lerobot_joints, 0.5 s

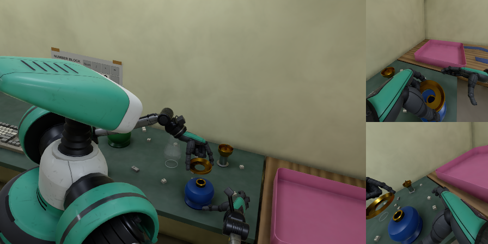R joints 39 49 -51 107 -119 24 -116, 527 -36 92, 1 86 -50, 100 -2 -1, 96, tips 15 -36 106, 21 130 107, 4 130 108, -13 131 105, -30 123 86. L joints 40 44 -29 113 64 -65 42, 518 93 166, -10 -57 -82, -98 19 -1, 59, tips 15 5 125, 14 -95 126, 7 -45 63, -10 -43 56, -22 -42 51. Torso joints 245. Base. Camera -111 -606 868, 52 70 -49, 83 -55 11
{"right_j1.pos": 39.1, "right_j2.pos": 48.9, "right_j3.pos": -51.4, "right_j4.pos": 106.9, "right_j5.pos": -119.3, "right_j6.pos": 24.1, "right_j7.pos": -116.1, "right_grip.pos": 100, "right_thumb_x.pos": 14.9, "right_thumb_y.pos": -36.2, "right_thumb_z.pos": 106.1, "right_index_x.pos": 21.1, "right_index_y.pos": 129.8, "right_index_z.pos": 106.7, "right_middle_x.pos": 3.8, "right_middle_y.pos": 130.4, "right_middle_z.pos": 107.8, "right_ring_x.pos": -12.7, "right_ring_y.pos": 130.9, "right_ring_z.pos": 104.5, "right_little_x.pos": -30.1, "right_little_y.pos": 123.3, "right_little_z.pos": 85.5, "left_j1.pos": 40.2, "left_j2.pos": 43.9, "left_j3.pos": -28.8, "left_j4.pos": 112.7, "left_j5.pos": 64.5, "left_j6.pos": -65.1, "left_j7.pos": 41.6, "left_grip.pos": 62, "left_thumb_x.pos": 15.1, "left_thumb_y.pos": 4.8, "left_thumb_z.pos": 124.8, "left_index_x.pos": 14.2, "left_index_y.pos": -94.7, "left_index_z.pos": 125.8, "left_middle_x.pos": 6.5, "left_middle_y.pos": -44.6, "left_middle_z.pos": 62.9, "left_ring_x.pos": -10.4, "left_ring_y.pos": -42.6, "left_ring_z.pos": 55.9, "left_little_x.pos": -22.1, "left_little_y.pos": -42.1, "left_little_z.pos": 50.8, "t1.pos": 245.4, "forward.pos": 0.0, "left.pos": 0.0, "turn_left.pos": 0.0}

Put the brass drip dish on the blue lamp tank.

{"right_j1.pos": 39.1, "right_j2.pos": 49.0, "right_j3.pos": -51.4, "right_j4.pos": 106.8, "right_j5.pos": -119.1, "right_j6.pos": 24.0, "right_j7.pos": -116.2, "right_grip.pos": 100, "right_thumb_x.pos": 14.8, "right_thumb_y.pos": -36.1, "right_thumb_z.pos": 106.1, "right_index_x.pos": 21.0, "right_index_y.pos": 129.9, "right_index_z.pos": 107.1, "right_middle_x.pos": 3.9, "right_middle_y.pos": 130.4, "right_middle_z.pos": 107.8, "right_ring_x.pos": -12.6, "right_ring_y.pos": 131.1, "right_ring_z.pos": 104.4, "right_little_x.pos": -30.6, "right_little_y.pos": 125.2, "right_little_z.pos": 82.9, "left_j1.pos": 38.0, "left_j2.pos": 40.9, "left_j3.pos": -31.8, "left_j4.pos": 109.0, "left_j5.pos": 60.3, "left_j6.pos": -60.4, "left_j7.pos": 39.8, "left_grip.pos": 46, "left_thumb_x.pos": 15.4, "left_thumb_y.pos": -15.9, "left_thumb_z.pos": 127.3, "left_index_x.pos": 15.7, "left_index_y.pos": -74.5, "left_index_z.pos": 126.7, "left_middle_x.pos": 6.5, "left_middle_y.pos": -44.6, "left_middle_z.pos": 62.8, "left_ring_x.pos": -10.6, "left_ring_y.pos": -42.8, "left_ring_z.pos": 55.8, "left_little_x.pos": -21.7, "left_little_y.pos": -42.1, "left_little_z.pos": 50.7, "t1.pos": 245.4, "forward.pos": 0.0, "left.pos": 0.0, "turn_left.pos": 0.0}
